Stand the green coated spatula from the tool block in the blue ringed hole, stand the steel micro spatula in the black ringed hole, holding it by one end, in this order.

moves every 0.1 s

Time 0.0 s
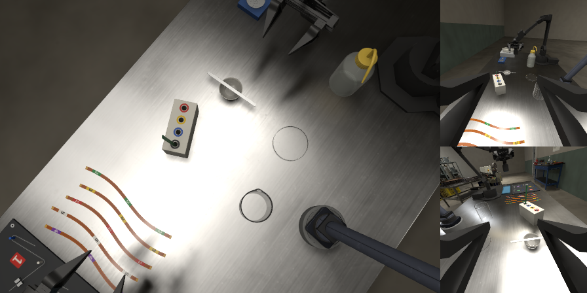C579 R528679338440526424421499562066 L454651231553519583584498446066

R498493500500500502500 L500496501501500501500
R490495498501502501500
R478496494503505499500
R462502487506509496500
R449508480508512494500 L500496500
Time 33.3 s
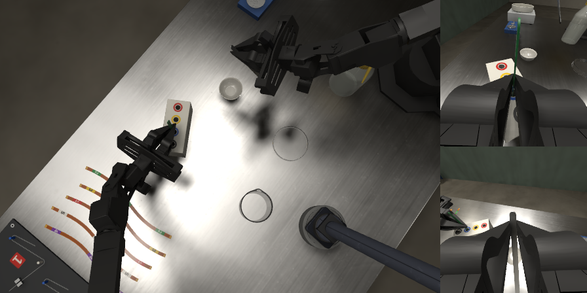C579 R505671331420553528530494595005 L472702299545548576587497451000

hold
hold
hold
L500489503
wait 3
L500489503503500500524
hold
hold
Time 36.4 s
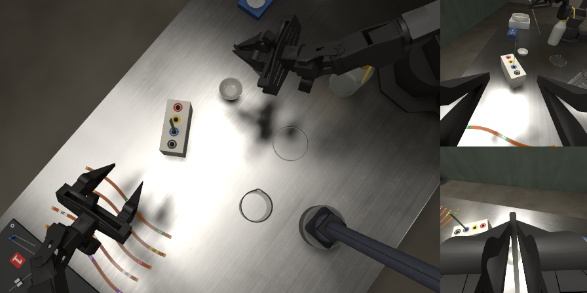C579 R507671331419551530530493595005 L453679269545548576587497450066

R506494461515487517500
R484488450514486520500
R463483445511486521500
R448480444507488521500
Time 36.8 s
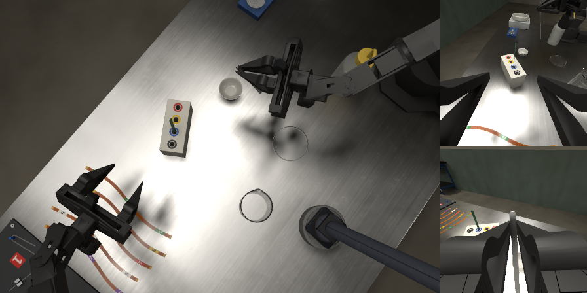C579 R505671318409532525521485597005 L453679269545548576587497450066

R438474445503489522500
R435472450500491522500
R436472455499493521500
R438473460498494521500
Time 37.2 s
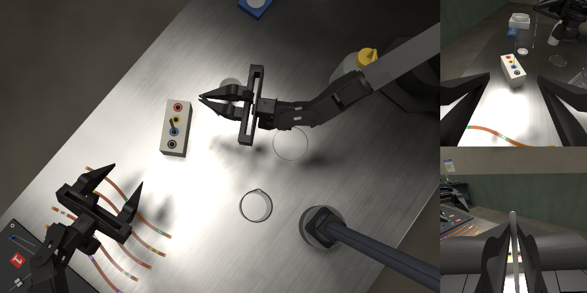C579 R486666303402513516514487598005 L453679269545548576587497450066

R441476464497495520500
R450485470497495517500
R461494478497497514500
R476503488498498510500
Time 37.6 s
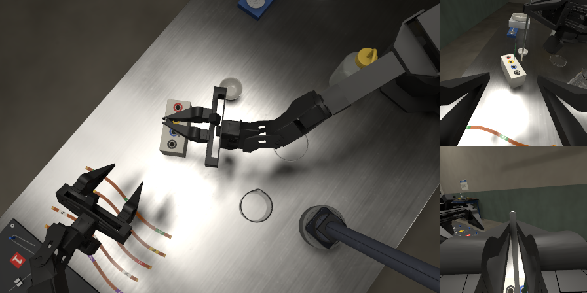C579 R470666292401498510510491599005 L453679269545548576587497450066

R487507497499500506500
R494502501
R496495503
hold
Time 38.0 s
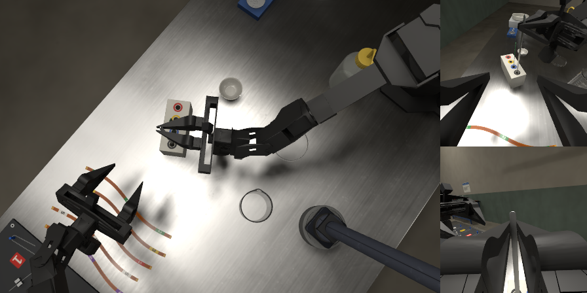C579 R468671291401496509509491599005 L453679269545548576587497450066

hold
hold
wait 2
R498484501498500505500
R498484498
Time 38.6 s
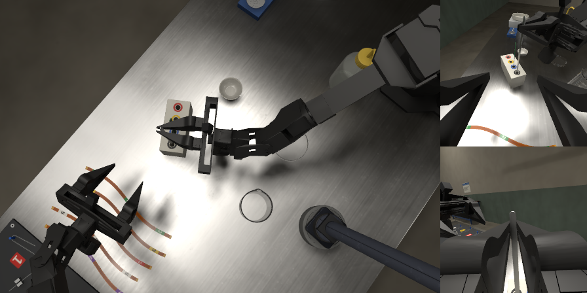C579 R468672290401495509509492599005 L453679269545548576587497450066

R499487498 L499490500
R499491498
R500494498
R500496498
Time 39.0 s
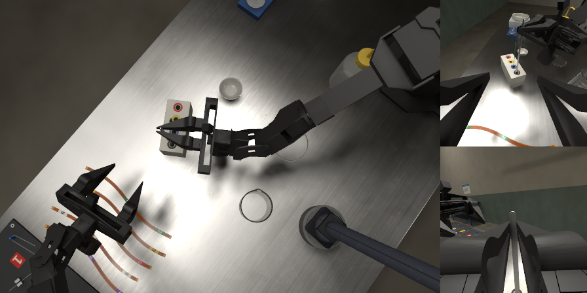C579 R467673291401494509510492599005 L453679269545548576587497451066

R500495497499499503500
hold
R500492498
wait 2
R501493498
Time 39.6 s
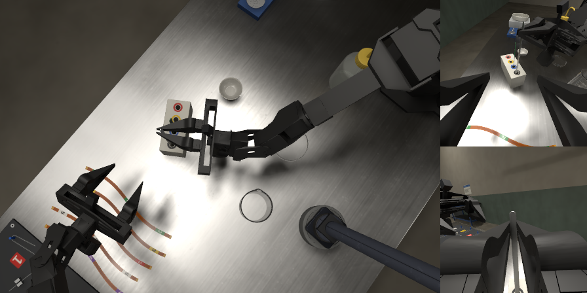C579 R467674290401493509509492599005 L453679269545548576587497451066

R502495497
R502499497
R502503496
R501507496
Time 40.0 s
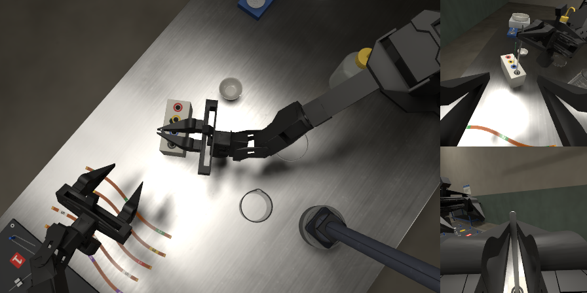C579 R467676290401493509510493599005 L453679269545548576587497451066

R501511496499499501500
R500514496
R500516497
R501515497
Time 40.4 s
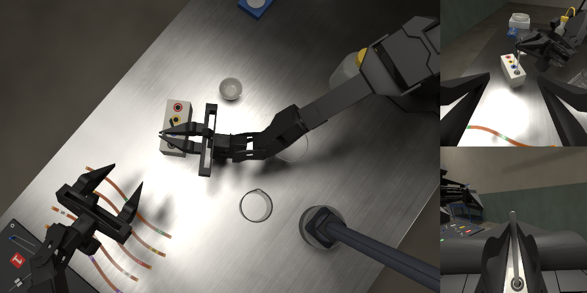C579 R467682290401494509509493599005 L453679269545548576587497451066

R501513498500500502500
R501508498
R501504498
hold
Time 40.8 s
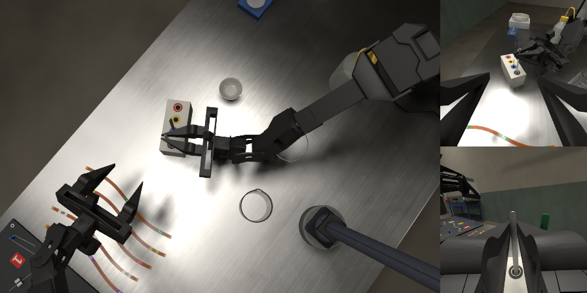C579 R467688290401494509510492599005 L453679269545548576587497451066

R501495497
hold
hold
R500494497
R500495497499499501515
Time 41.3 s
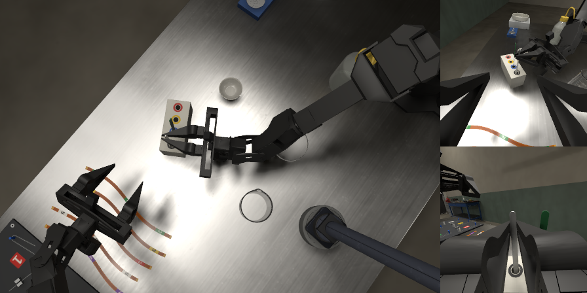C579 R467689290401494509510492599005 L453679269545548576587497451066

hold
R500495497
hold
R502491498499500502500
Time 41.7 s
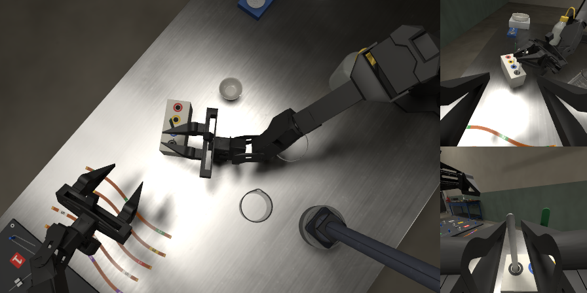C579 R467690290401495509509492599020 L453679269545548576587497451066

R512478497498500504500
R524465497498500505500
R538453497
R545443498
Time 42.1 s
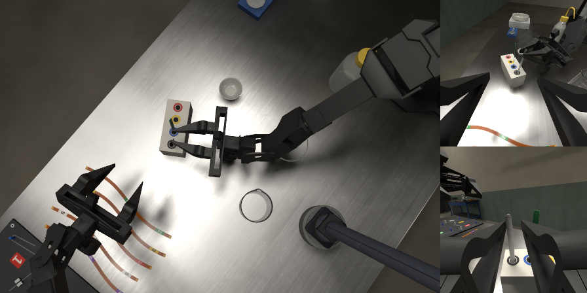C579 R474686291401494510510492599020 L453679269545548576587497451066

R546446502
R541451506498500504526
R533456507
R526461507499500504500
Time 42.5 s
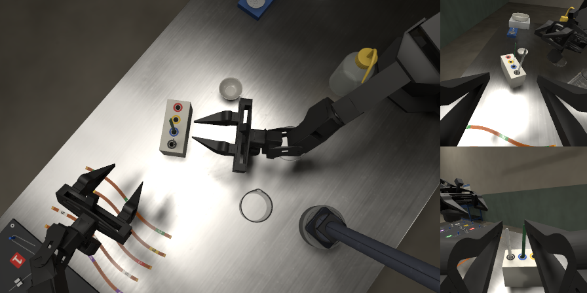C579 R486677292401494510510493599035 L453679269545548576587497451066

R518469504
R511475501
hold
hold
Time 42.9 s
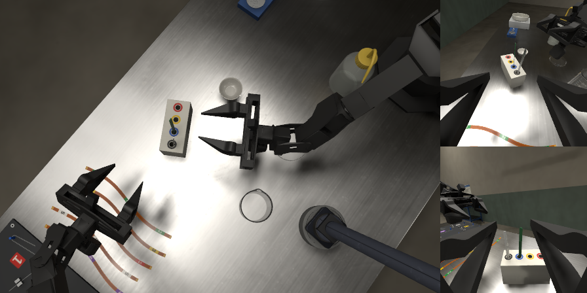C579 R488675294401494510510492599046 L453679269545548576587497451066

hold
hold
hold
hold
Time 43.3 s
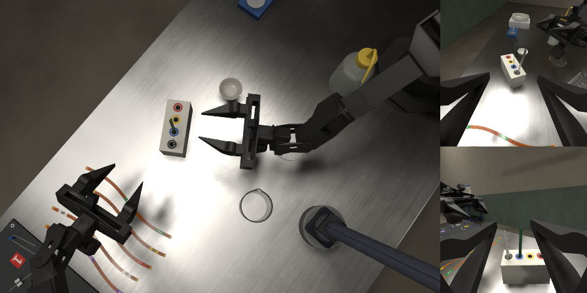C579 R488675294401494510510492599046 L453679269545548576587497451066

hold
hold
hold
hold
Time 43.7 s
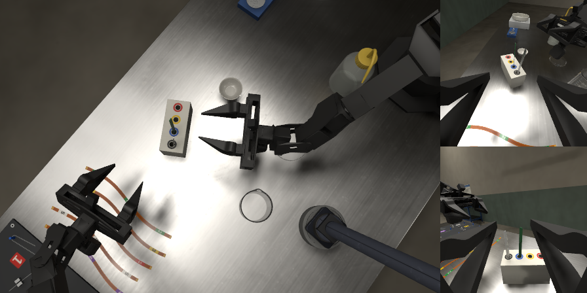C579 R488675294401494510510492599046 L453679269545548576587497451066

done
